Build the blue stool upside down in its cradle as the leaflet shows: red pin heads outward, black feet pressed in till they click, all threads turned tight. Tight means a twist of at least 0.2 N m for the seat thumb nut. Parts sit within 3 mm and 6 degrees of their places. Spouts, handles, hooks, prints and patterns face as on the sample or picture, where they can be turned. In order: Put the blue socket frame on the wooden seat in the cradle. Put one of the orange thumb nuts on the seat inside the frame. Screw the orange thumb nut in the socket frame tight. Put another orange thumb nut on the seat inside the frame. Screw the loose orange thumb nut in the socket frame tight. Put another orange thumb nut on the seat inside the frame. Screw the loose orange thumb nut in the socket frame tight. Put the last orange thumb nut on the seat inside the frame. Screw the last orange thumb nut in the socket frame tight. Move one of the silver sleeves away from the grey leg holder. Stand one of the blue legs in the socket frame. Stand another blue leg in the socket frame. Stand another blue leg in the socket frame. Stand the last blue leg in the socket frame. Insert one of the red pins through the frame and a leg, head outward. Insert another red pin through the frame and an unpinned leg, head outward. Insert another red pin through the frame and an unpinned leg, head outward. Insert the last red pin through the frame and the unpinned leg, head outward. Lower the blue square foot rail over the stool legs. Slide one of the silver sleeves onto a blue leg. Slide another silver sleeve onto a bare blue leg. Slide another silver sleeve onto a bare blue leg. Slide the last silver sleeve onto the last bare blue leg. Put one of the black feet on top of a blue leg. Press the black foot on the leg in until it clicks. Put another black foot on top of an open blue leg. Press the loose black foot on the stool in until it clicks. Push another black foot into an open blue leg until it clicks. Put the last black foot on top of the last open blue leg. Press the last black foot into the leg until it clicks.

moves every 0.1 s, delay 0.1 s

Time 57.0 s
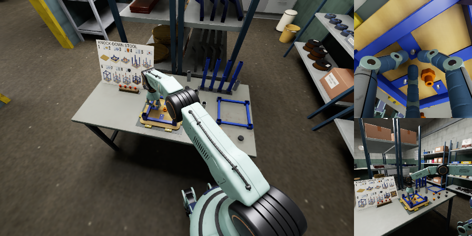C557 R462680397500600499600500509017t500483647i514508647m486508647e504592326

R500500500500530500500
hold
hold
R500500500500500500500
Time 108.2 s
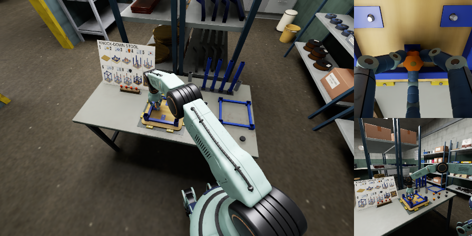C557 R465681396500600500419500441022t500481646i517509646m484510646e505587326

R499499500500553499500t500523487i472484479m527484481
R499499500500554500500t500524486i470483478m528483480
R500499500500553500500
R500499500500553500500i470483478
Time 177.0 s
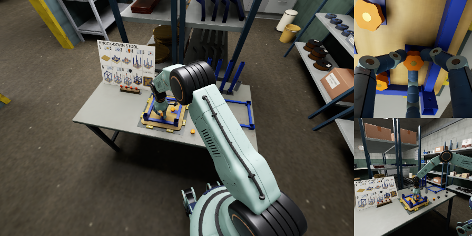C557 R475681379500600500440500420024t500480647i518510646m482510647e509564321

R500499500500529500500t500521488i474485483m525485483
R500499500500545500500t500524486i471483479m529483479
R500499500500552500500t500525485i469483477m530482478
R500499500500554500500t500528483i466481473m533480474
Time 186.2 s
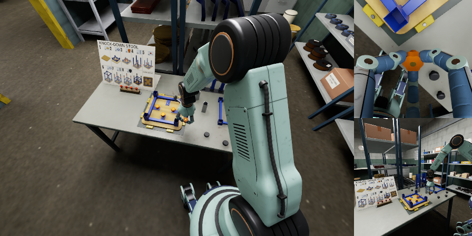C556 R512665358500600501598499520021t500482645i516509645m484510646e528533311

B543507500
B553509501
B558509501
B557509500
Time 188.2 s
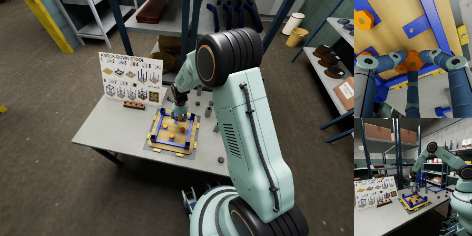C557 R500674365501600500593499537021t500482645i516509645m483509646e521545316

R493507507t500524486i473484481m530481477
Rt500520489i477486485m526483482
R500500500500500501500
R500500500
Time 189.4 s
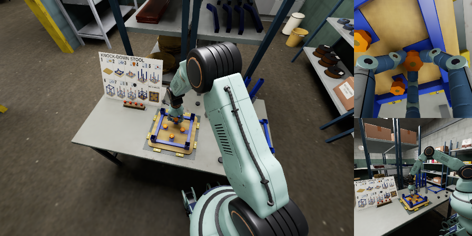C557 R497681368500600500591500542021t500481646i516508645m483509645e519550319

R501501501t500526485i472484480m531480475
Rt500529482i469482476m534479471
R501501501500503500500t500531480i467481473m536478468
R501501501500519500500
R501501501500537500500
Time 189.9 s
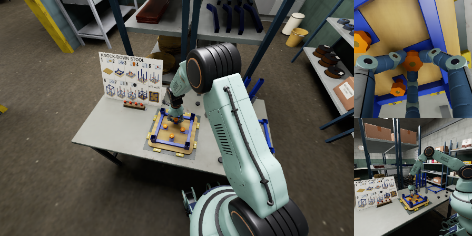C557 R498681368500600500593500537020t500481645i516508645m484508645e519550319

R501501501500545500500
R501501501500547500500
R501501501500548499500
R501500501500548499500
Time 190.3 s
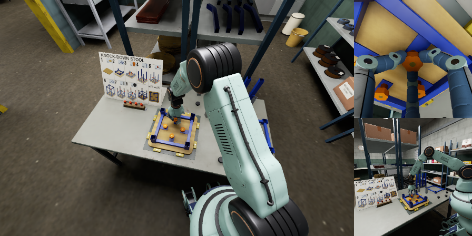C557 R498681368500600500596500473020t500482645i515508645m483508645e519550319

R501500501500547500500
R501501501500544500500
R500500501500528500500
hold
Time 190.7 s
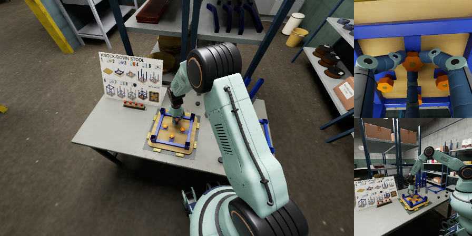C557 R498681368500600500560500420020t500482645i515509645m483509645e520550319

hold
hold
Rt500516492i482488489m521487487
R500500501500499500500t500501500i499500500m501500500
R500500501500494500500t500498500i502501500m498501500
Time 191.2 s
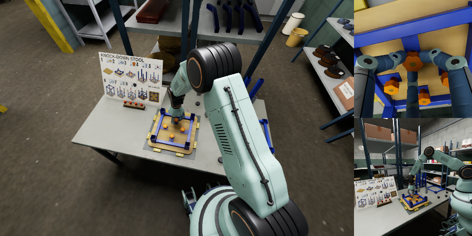C557 R498681368500600500558500418022t500481645i516509645m483509646e520550319

R500500501500487500500t500496500i503502500m497502500
R500500501500471500500t500492500i507503500m494504500
R500500500500456500500t500491501i509504501m493505501
R500500499500450500500t500494501i507503501
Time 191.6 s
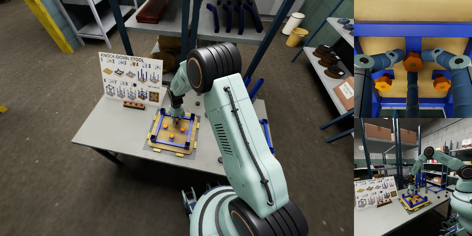C557 R498681368500600500585500448037t500473646i522513646m476513646e519550319

R500500499500448500500m498502501
R500500500500448501500t500499500m500501500
R500500500500448501500
R500499500500449500500
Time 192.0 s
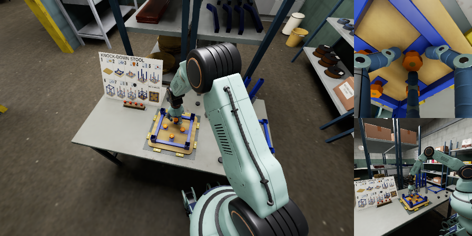C557 R498681368500600500597500523043t500471646i525514646m474515647e519550319

R500499500500448500500
R500500500500448501500
R500500500500448501500
R500499500500448501500
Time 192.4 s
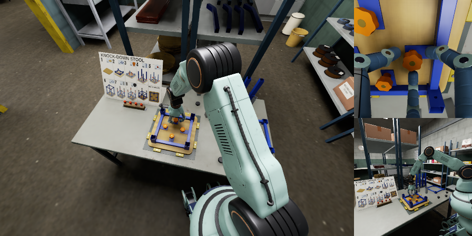C557 R497681368500600500553500585043t500471646i526514646m475515647e519550319

R500499500500449500500
R500500500500448500500
R500500500500448501500
R500500500500448501500
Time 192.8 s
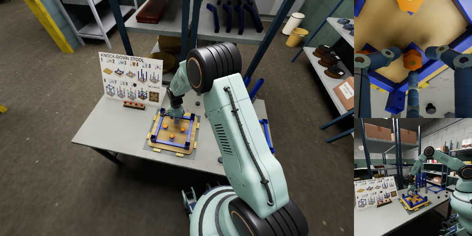C557 R497681368500600500479500598043t500471646i526514646m475515647e519550319

R500500500500448500500
R500500500500447500500
R500499500500449501500
R500499500500449501500
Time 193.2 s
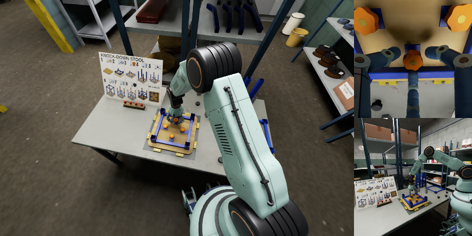C557 R498680368500600500416500555043t500471646i526514646m475515647e520550319

R500500500501448500500
R499500500501448500500
R499499500500449500500
R500499500500448500500
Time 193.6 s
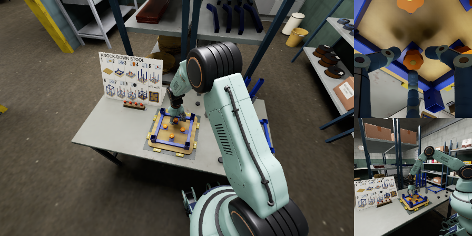C557 R497680368500600500402500480043t500471646i526514646m475515647e519550319

R500500499500448500500
R500500499500449501500
R500500500500449501500
R501500500500448500500
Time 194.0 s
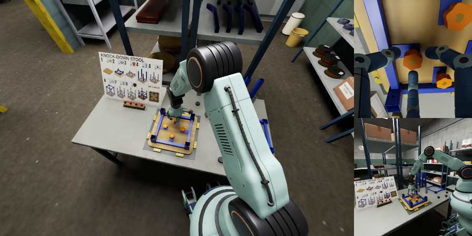C557 R497680368499600500444500417043t500471646i526514646m475515647e520549319

R501500500500451500500
R503499501500469500500
R505499504500489500500
R505499513
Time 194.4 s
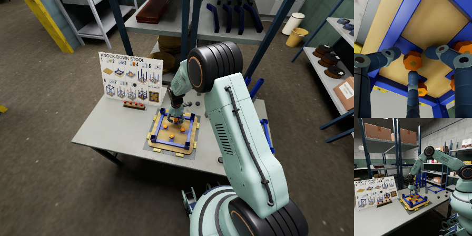C557 R499680368500600500488500401043t500471646i526514646m475515647e520549319

R506500520
R512501519
R520501512
R523500500m503498499
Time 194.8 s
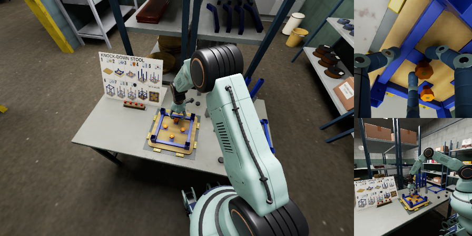C557 R504680375500600499487499401045t500471646i526514646m471516647e523552322

R521500488
R511500479m505501499
R502501476m502503500
R494501482m499506502
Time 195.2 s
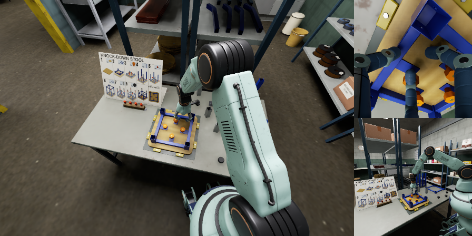C557 R509680369500600500487500401039t500471646i526514646m478510644e526548320

R492501490m497507502
R491501496m496507502
R491501497m495505502
R491501497m494503502
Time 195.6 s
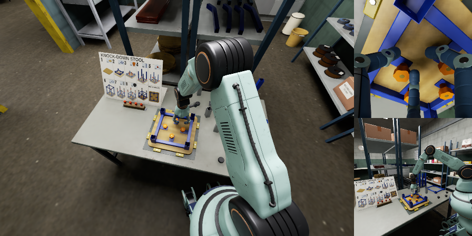C557 R505680366500600500487500401042t500471646i526514646m477517646e524547319

R491500498m495501502
R487500504m497499501
R483500512m500498499
R489501520m501497499
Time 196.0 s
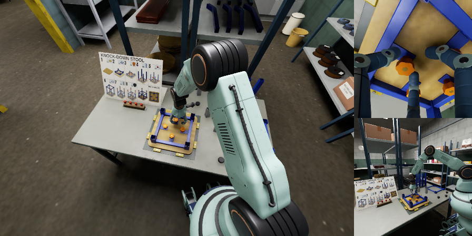C557 R500680367500600500487500401045t500471646i526514646m473517648e521549319

R500501523
R512500519
R520500512
R523500500m503498499
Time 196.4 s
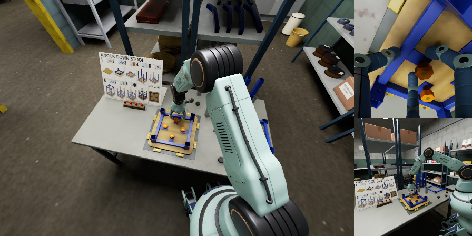C557 R504680375500600499487499401045t500471646i526514646m471515647e523552322

R520500488m505499499
R511500479m506501499
R502501475m503503500
R495501481m499506501
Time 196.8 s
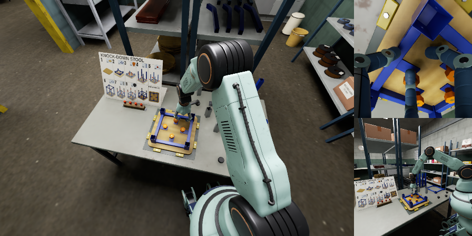C557 R509680369500600500487500401039t500471646i526514646m479509645e525548320

R492501491m497507502
R491501496m496507502
R491501497m494506502
R491501497m493504502
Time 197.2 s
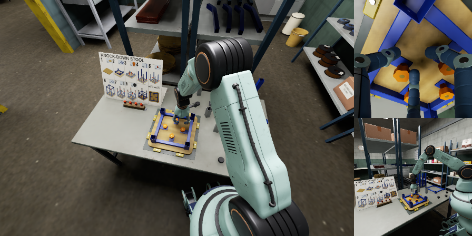C557 R505680366500600500487500401042t500471646i526514646m478517646e523547319

R491500498m494502502
R487500504m496499501
R484500512m500497500
R490501520
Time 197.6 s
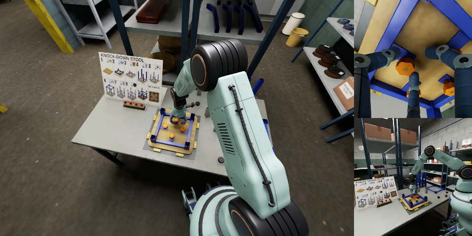C557 R500680368500600500487500401045t500471646i526514646m472517647e521549319

R500501523m502498499
R511500519
R520500512m502498499
R523500500m504497499
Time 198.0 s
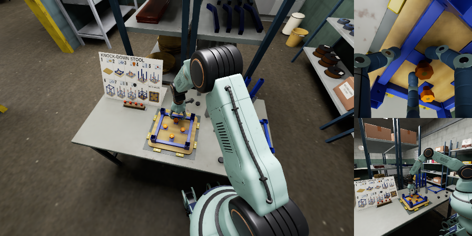C557 R504680375500600499487499401045t500471646i526514646m471516647e523553322

R521500488
R511500479m506501499
R502501475m503503500
R495501481m499506501
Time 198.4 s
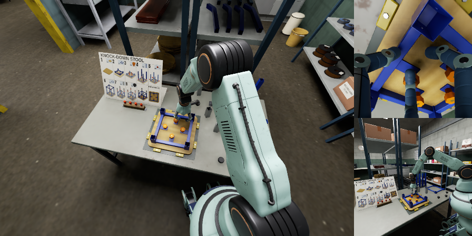C557 R509680369500600500487500401039t500471646i526514646m479509644e525548320

R492502490m497507502
R491501496m496507502
R491501497m494506502
R491500497m493504502
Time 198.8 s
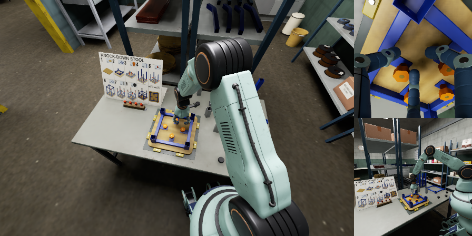C557 R506681366500600500487500401041t500471646i526514646m478516646e523547319

R491500498m494502502
R487500505m496500501
R483501510m500497500
R485502507
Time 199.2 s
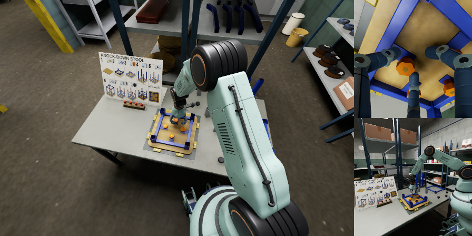C557 R500681367500600499487500401045t500471646i526514646m472518647e521549319

R490503501m502497499
hold
hold
R500500500
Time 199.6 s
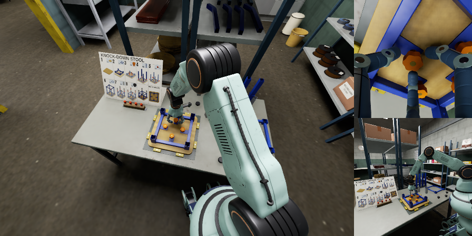C557 R497681367500600500487500401043t500471646i526514646m474515646e519550319

hold
Rt500505500i496498500m505497500
R500500500500503500500t500511500i490495500m510494500
R500500500500506500500t500511500m510494500
R500500500500507500500t500503499i496498498m504498498
R500500500500507500500t500512494i484491491m517491491
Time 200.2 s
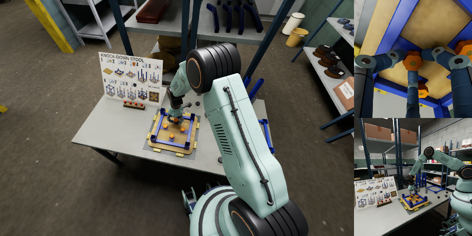C557 R497681367500600500482500402025t500480647i518511647m482510647e519550319

R500500500500507500500t500523487i472484481m528484480
R500499500500507500500t500530481i465480472m535479471
R500499500500509500500t500530481i465480471m535479470
R500499500500514500500
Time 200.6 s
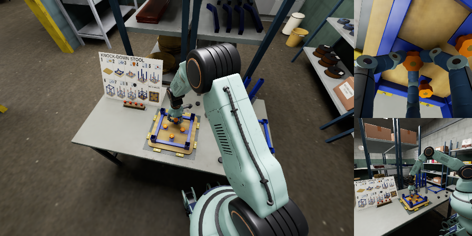C557 R497682367500600500471500404021t500482645i516509645m485509645e519551319

R500499500500529500500
R500499500500545500500
R500499500500552499500
R500499500500554499500
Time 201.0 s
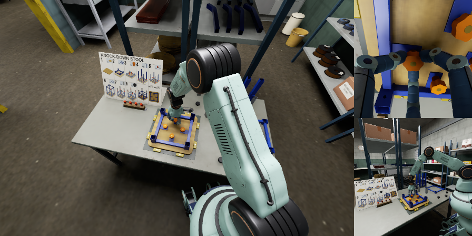C557 R497682367500600500428500431021t500482645i516509644m485510645e519551319

R500499499500554500500
R500499499500554500500i464481471m533478471
R500499499500555500500
R500499500500554500500
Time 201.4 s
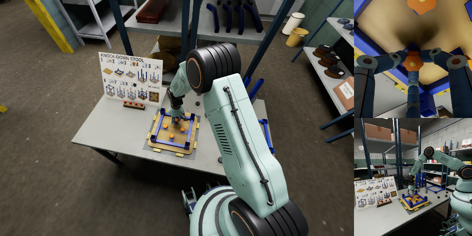C557 R497682367500600500400500505020t500482645i516509644m485509645e519550319

R500499500499554500500
R500499500499554500500
R500499500500555499500
R500499500500555499500
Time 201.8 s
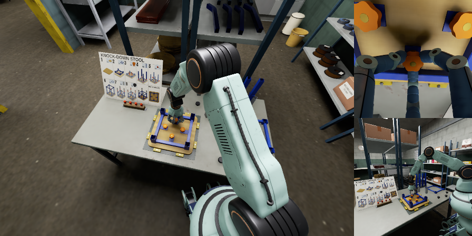C557 R497682367500600500435500576020t500482645i516509644m485509645e519551319

R500499500500554500500
R500499500500555500500
R500499500500554500500
R500499500500555500500
